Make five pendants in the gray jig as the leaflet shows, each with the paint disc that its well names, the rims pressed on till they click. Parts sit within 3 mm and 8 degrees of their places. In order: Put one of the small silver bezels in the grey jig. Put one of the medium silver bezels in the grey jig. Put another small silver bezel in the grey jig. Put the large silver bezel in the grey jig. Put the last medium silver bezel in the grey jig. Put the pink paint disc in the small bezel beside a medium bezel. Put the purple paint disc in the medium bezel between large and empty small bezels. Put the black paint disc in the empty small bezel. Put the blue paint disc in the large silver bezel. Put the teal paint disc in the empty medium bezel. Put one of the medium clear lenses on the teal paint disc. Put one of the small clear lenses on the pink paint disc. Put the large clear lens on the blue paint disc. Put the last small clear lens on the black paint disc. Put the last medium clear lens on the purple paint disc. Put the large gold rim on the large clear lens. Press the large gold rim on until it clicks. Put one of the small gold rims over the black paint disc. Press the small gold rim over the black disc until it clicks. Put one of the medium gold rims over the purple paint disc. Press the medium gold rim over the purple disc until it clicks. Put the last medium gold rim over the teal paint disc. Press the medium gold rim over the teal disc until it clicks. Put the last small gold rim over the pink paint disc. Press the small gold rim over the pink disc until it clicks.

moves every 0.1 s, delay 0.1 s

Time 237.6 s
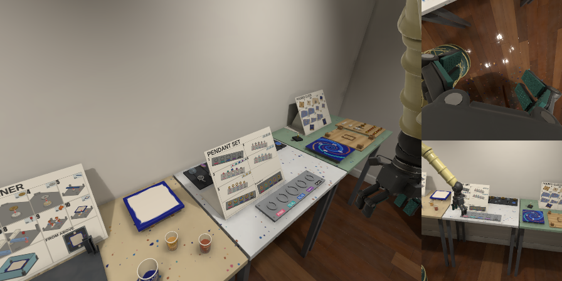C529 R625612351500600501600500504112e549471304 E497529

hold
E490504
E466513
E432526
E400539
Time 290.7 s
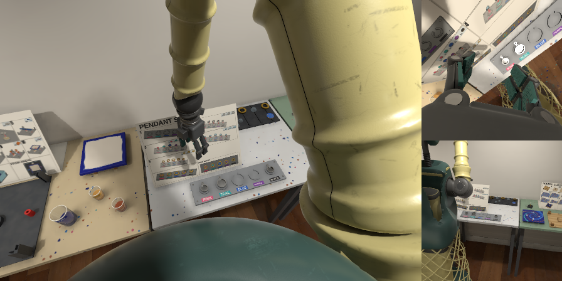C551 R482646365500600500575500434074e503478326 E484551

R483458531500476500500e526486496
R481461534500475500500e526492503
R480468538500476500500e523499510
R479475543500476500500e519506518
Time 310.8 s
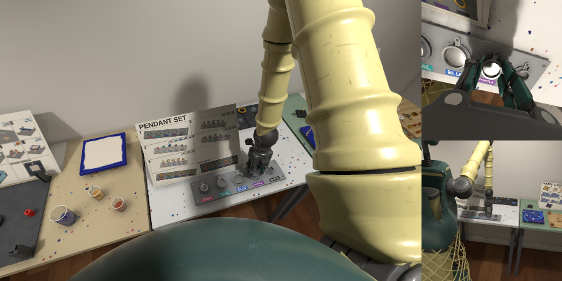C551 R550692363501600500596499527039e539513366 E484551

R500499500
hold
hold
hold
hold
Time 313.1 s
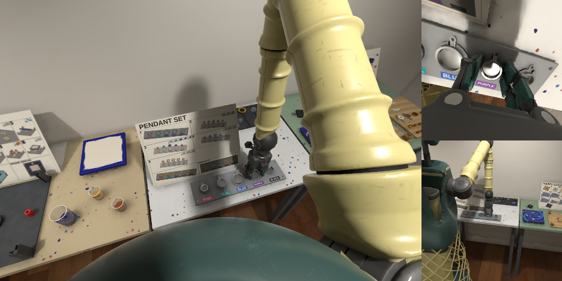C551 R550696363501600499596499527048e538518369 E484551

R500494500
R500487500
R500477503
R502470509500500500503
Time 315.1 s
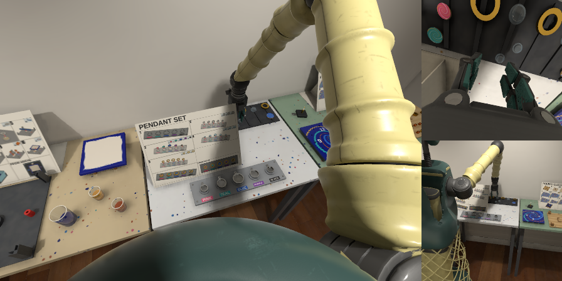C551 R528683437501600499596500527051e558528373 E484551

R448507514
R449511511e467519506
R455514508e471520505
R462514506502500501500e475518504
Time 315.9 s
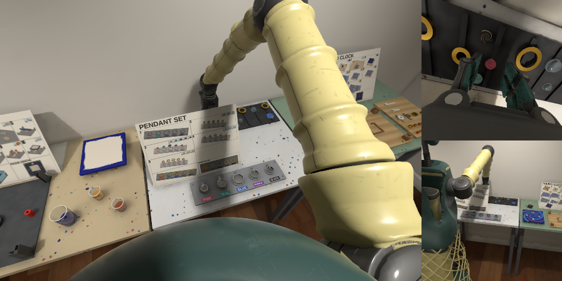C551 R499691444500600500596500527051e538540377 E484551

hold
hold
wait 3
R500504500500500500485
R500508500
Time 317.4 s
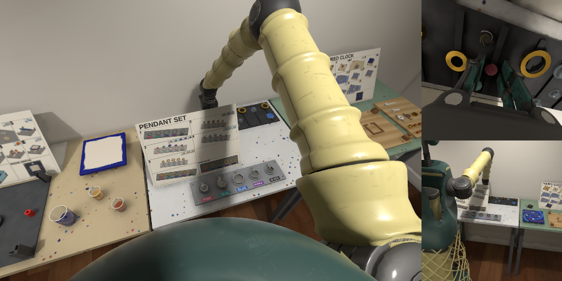C551 R499697444500600500596500527036e537545378 E484551

hold
hold
R499500499
hold
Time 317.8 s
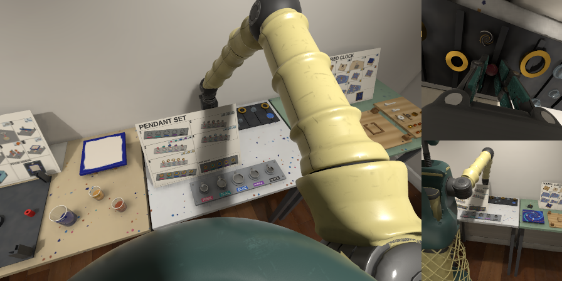C551 R500696444500600500596500527024e537545378 E484551

R500500500500500500495
R500500500
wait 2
R500494499
R501487499
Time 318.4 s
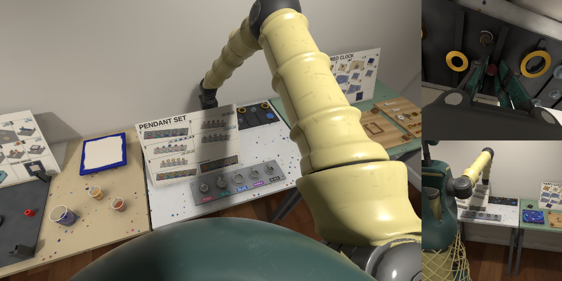C551 R499697444500600500596500527024e537545378 E484551

R505476500
R513470499
R529470497
R543476494
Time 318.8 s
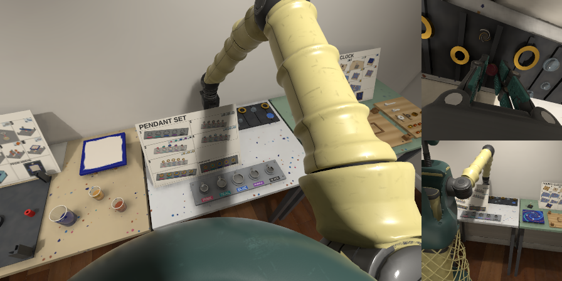C551 R502688444500600501596500527024e540537376 E484551

R551483493499500500500e541480494
R554487491
R553490487
R551491482
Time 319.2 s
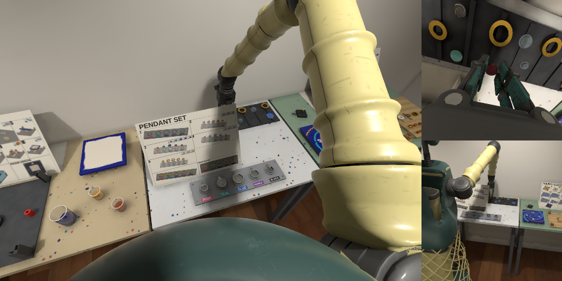C551 R522679440500600500596500527024e555527373 E484551

R547491474
R541491466
R533491458
R524491453e514472483
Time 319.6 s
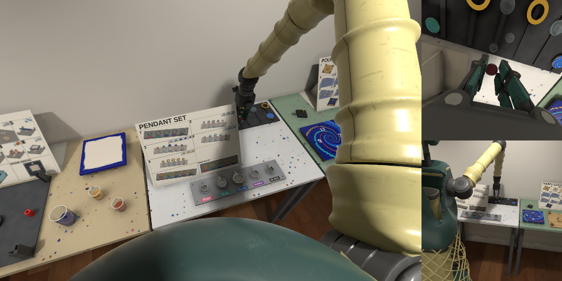C551 R542676430500600501596500527024e569518367 E484551

R516491449
R512491446
R508491445
R504492445
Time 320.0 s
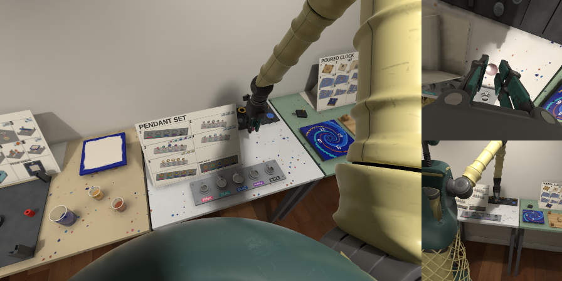C551 R551672408500600501596500527024e572505360 E484551

R497494446
R489497447
R478501452
R468505456
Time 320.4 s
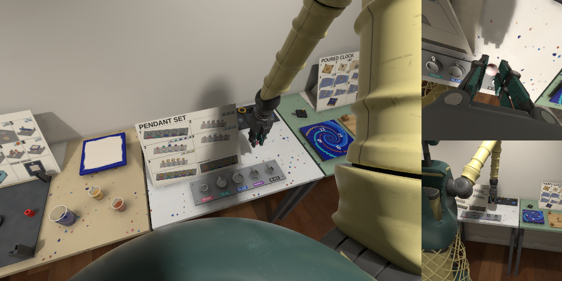C551 R548670382500600501596500527024e556494354 E484551

R460508462
R456510467
R455512471
R454513473
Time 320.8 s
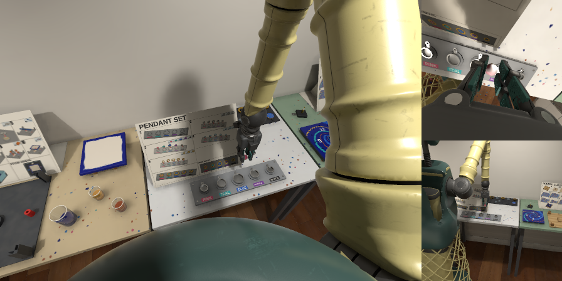C551 R534673369501600500596499527024e537495354 E484551

R453515474
R453516476
R453517477
R455518478
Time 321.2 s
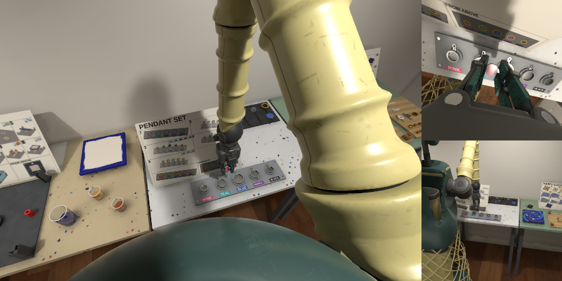C551 R513679358501600500596499527024e511501352 E484551

R460518479
R467515482
R477511487
R486507493
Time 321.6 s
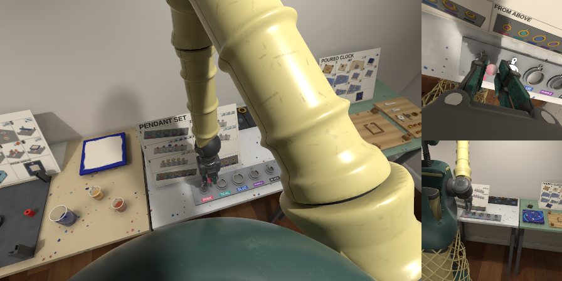C551 R496686349500600500596500527024e492508347 E484551

R493503497
hold
hold
hold
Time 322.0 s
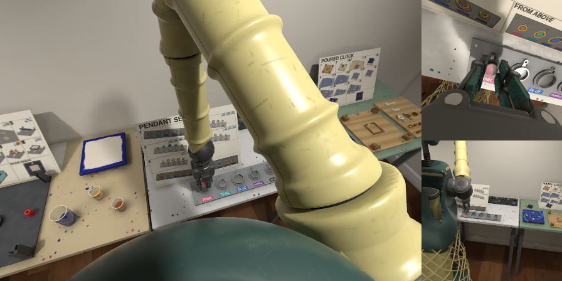C551 R492688347500600500596500527024e487510346 E484551

hold
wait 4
R500504498
R499508496
R499510497
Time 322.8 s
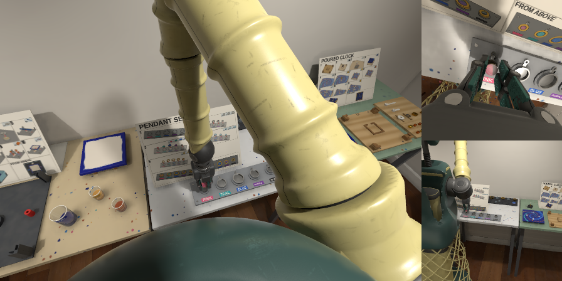C551 R492689347500600500596500527024e487511346 E484551

R499510499
R500509499
R500507499
R500504500
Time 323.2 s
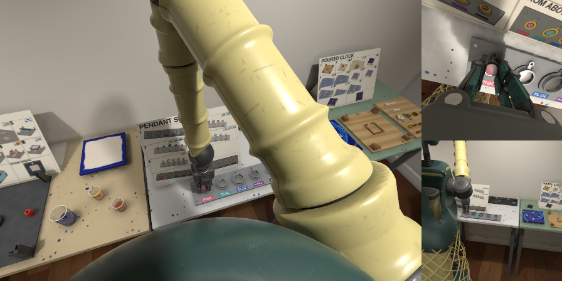C551 R492694346500600500596500527024e485515347 E484551

hold
R500501500
hold
R500501500500500500510
R500501500500500500508
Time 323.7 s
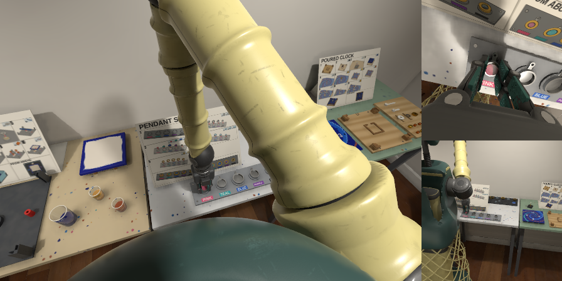C551 R492694346500600500596500527024e484516348 E484551

hold
hold
hold
hold
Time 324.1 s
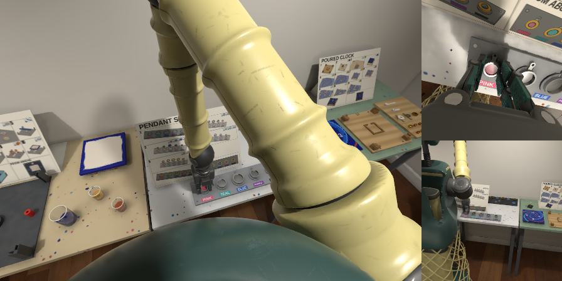C551 R492694346500600500596500527032e484516348 E484551

hold
R500494500
R500487500
R499476501
R498467503500499500500
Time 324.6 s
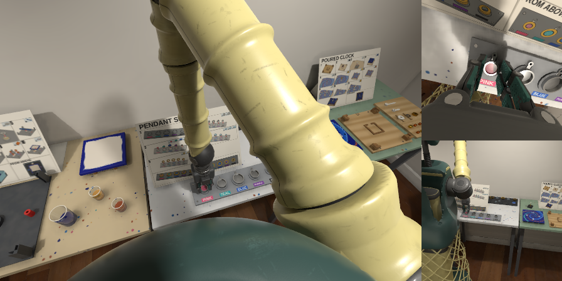C551 R492692346500600500596500527032e485513347 E484551

R495458511500497501500
R493454517499494502512
R490452522499490503500
R489453525499487504500e561464499
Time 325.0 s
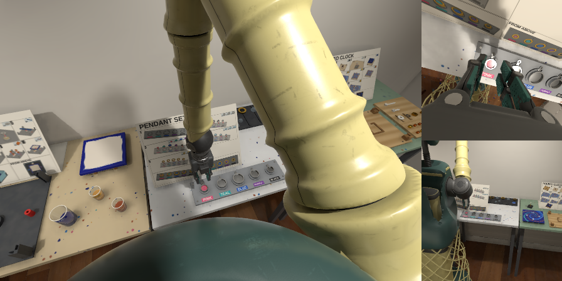C551 R489672352498600500594502533041e502493341 E484551

R487454527499486505500
R487454528500486505500
R488455528500486505500
R487455527500485505500
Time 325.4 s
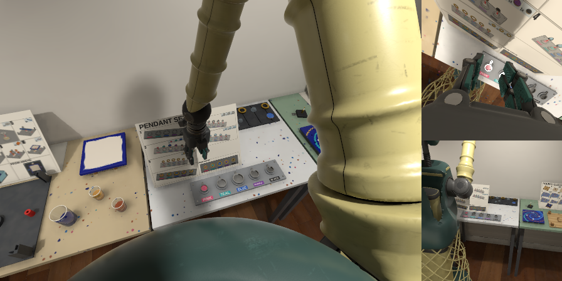C551 R485655361492600499587508549044e523483341 E484551

R486456528501485505500
R485457531501486505500
R484460534501486505500e552508509
R483464536501486505500
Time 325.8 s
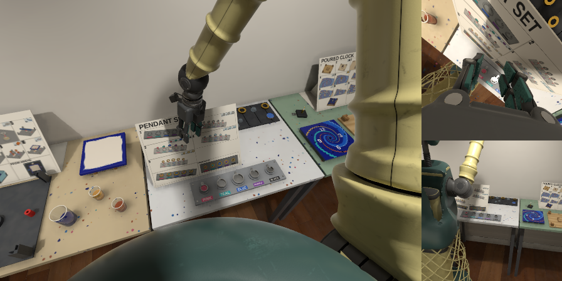C551 R479635374485599498573512567044e547479341 E484551

R482471542501486506500
R480479546502486506500
R478490548502486506500
R477500549502486505500
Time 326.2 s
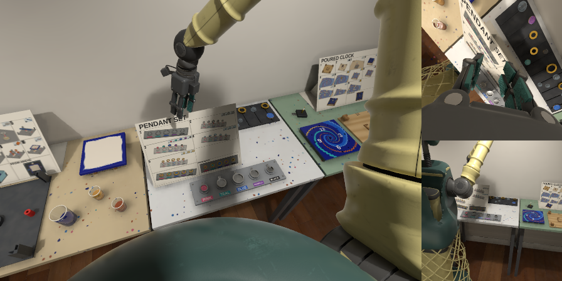C551 R471621394478597496554516583044e564490350 E484551

R479511548503486506500e504543533
R480520546503486506500e502547533
R482530542504487506500e498550531
R482538537504487506500e495550528
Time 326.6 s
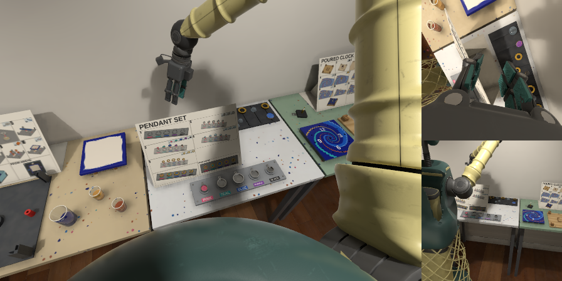C551 R463627414471596494534516593044e564510364 E484551

R484544530504487507500
R485546526504487507500
R487549522505487507500
R488550520506487507500
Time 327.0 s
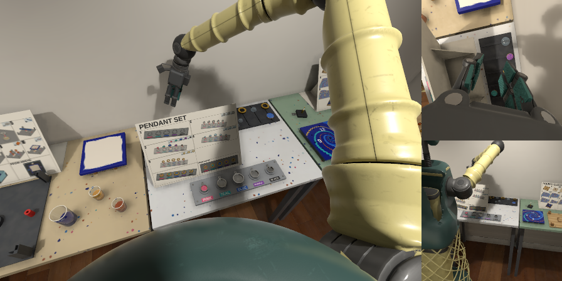C551 R458643426465594493517514598044e563527372 E484551

R488552519506487506500
R488552518505487506500
R488553517505487507500e496560511
R489551516506487507500e496558508
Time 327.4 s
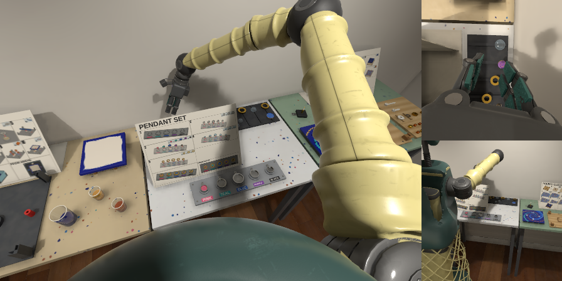C551 R453664435459591492496507600044e560549379 E484551

R491546515507488507500e497554505
R491537512506489506500
R493527508504492504500
R494516505
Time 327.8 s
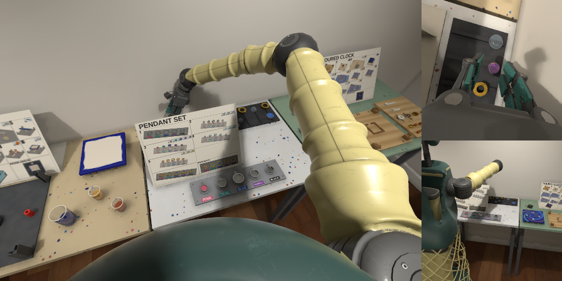C551 R449684442452587491476497597044e557575381 E484551

R497508502502499501500
hold
hold
hold
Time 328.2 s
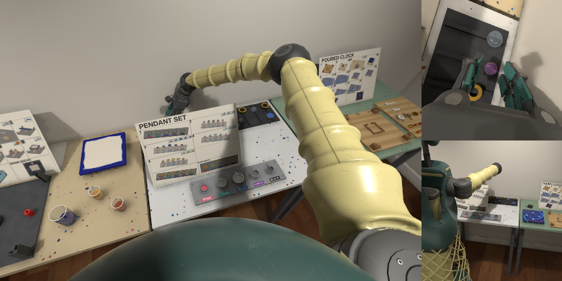C551 R449687444452587491474495596044e557577382 E484551

hold
hold
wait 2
R497505501500500497500
R496510502501500495500
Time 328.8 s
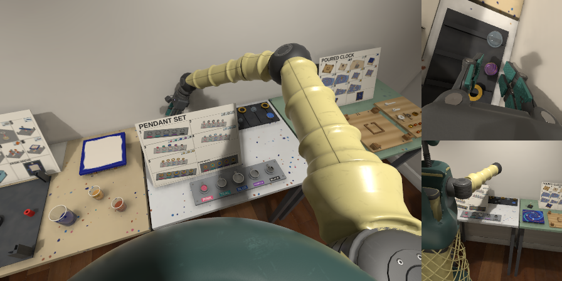C551 R449687443452587492474495596044e557577382 E484551

R494512501501500496500
R495511500
R495510498
R496510499
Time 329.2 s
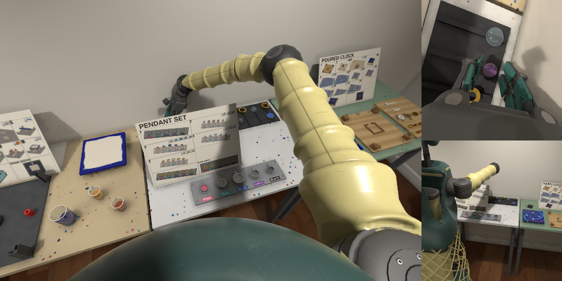C551 R447692444456589492474496596044e550579382 E484551

R496508499
R496505499
hold
hold
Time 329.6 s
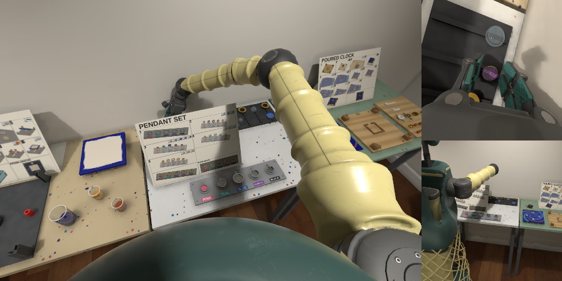C551 R445695444456589492474496596044e549580382 E484551

R500500500500500500484
hold
hold
hold
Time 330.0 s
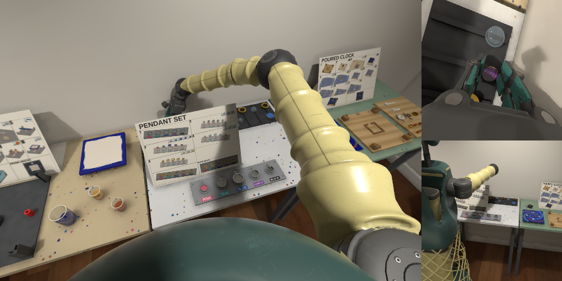C551 R445695444456589492474496596032e548581382 E484551

hold
R500500500500500500494
hold
hold
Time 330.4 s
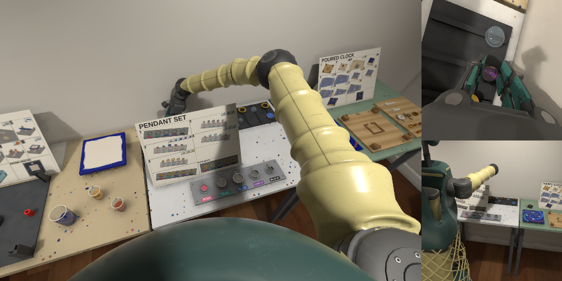C551 R445695444456589492474496596032e548581382 E484551

R502495500
R506488500
R514479501
R523474500499501499500
R536474500498505498500e533475499
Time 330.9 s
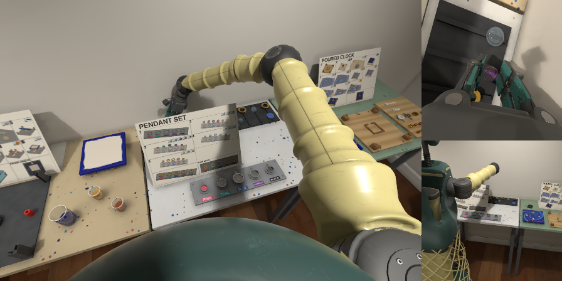C551 R448691444456589492474495596032e552576382 E484551

R547479497496509496500e539474497
R554486495495512495500e538471495
R555492494494514494500e533472494
R556497493494515493500e531475493
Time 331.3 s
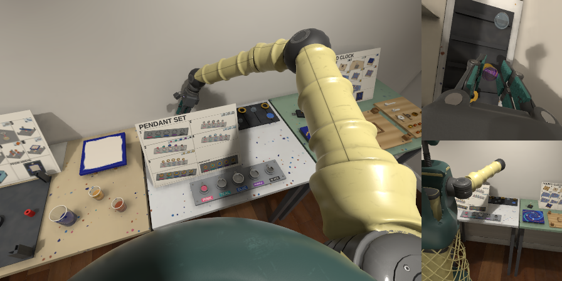C551 R466682443459591494486500599032e567565380 E484551

R556498493494515493500
R556501492494515493500
R556503492495515493500
R555504492495515493500
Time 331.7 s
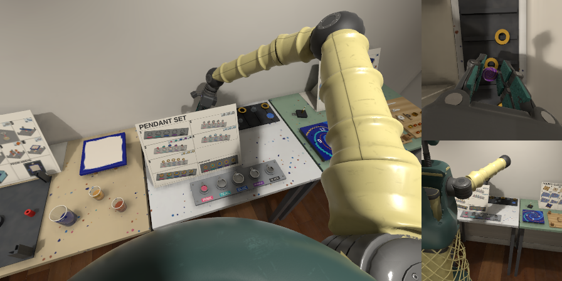C551 R490681439466594494508509599032e580555377 E484551

R555504491496515494500e525484490
R543503492497512495500e519488492
R520502495498506497500e506494497
Re499498500
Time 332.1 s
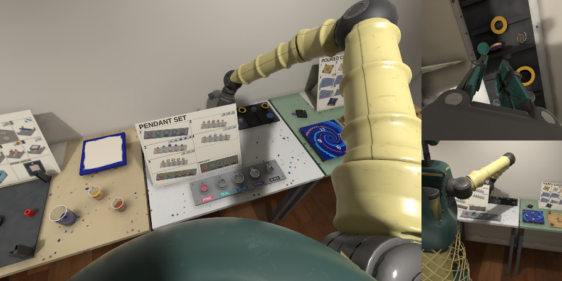C551 R512683435472596496530513595026e590548373 E484551

R498501500
hold
hold
R496501499500499491531
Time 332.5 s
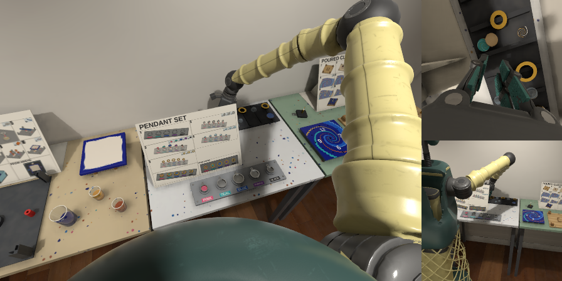C551 R513683435473596495531514594026e590548373 E484551

R488503500499497482500
R475504501499496477500e426488512
R467505501499497476500e420497510
R463506500499497476500
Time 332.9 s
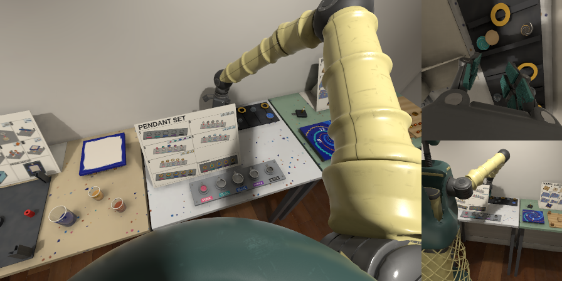C551 R506685435497600492530508595057e563543377 E484551

R465507501499496476500
R471507501498496476500
R481503501499497478500
R490500499499498486500
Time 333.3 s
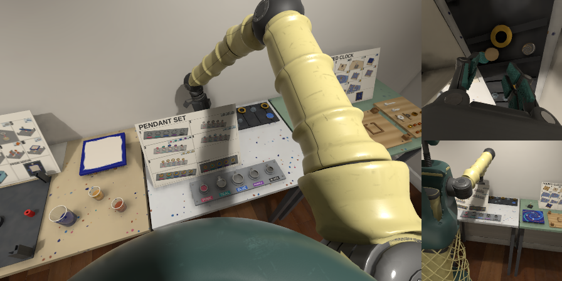C551 R494688436527596490527503596057e535547378 E484551

R497499499500499494500
hold
hold
hold
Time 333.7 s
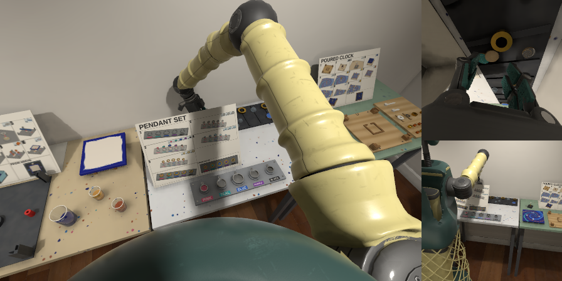C551 R492688436539591490525500597057e525550377 E484551

hold
hold
hold
hold
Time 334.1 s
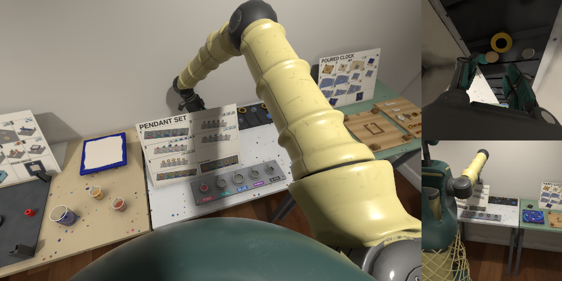C551 R492688436539591490525500597057e525550377 E484551

hold
R502502498499505502483
R506504497498510504500
R509506497497513505500
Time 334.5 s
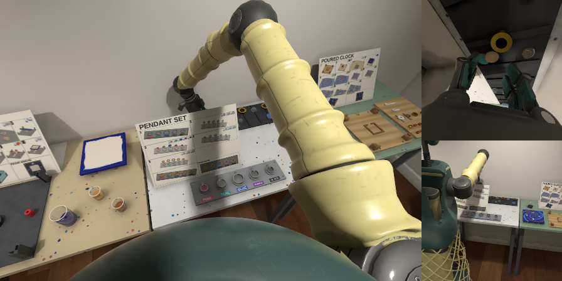C551 R493689435537592487530501595048e528551378 E484551

R508506497497512505500e523507504
R506508496498508504500
R504510496
R503511497
